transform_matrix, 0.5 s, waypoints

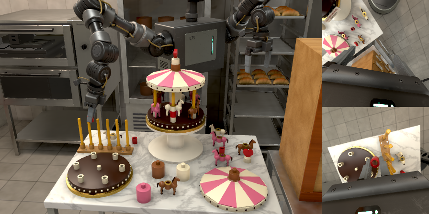R 230 -676 194, -17 -20 -97, -77 64 1, 23. L 527 -25 362, 0 0 -100, 0 100 0, 110. Base. Camera 1377 -1088 755, -76 51 -40, 56 83 -2
right matrix: -0.615 -0.771 -0.168 0.230 -0.746 0.637 -0.195 -0.676 0.257 0.005 -0.966 0.194; gripper: 0.023
left matrix: -1.000 0.000 0.000 0.527 0.000 1.000 0.000 -0.025 0.000 0.000 -1.000 0.362; gripper: 0.110
base: 0.000 0.000 0.000

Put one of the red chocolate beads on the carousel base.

right matrix: -0.065 -0.998 -0.015 0.307 -0.964 0.066 -0.257 -0.734 0.257 -0.002 -0.966 0.176; gripper: 0.021
